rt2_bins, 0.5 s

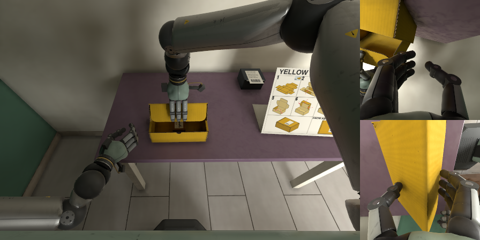R 574 8 158, 0 0 -100, -100 -4 0, 79, tips 0 -48 145, 23 49 147, 0 49 147, -23 49 147. L 486 208 126, 95 -19 -26, 15 97 -18, 20, tips 0 20 145, 23 -18 147, 0 -18 146, -23 -19 147. Base. Head 0 52. Camera 129 2 657, 61 0 -79, 0 -100 0

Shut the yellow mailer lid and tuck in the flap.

0 127 128 120 128 123 128 116 128 135 127 128 127 128 128 126 128 128 126 128 128 128 128 128 128 128 215 128 128 128 128 128 128 128 128 128 128 128 128 128 128 128 128 128
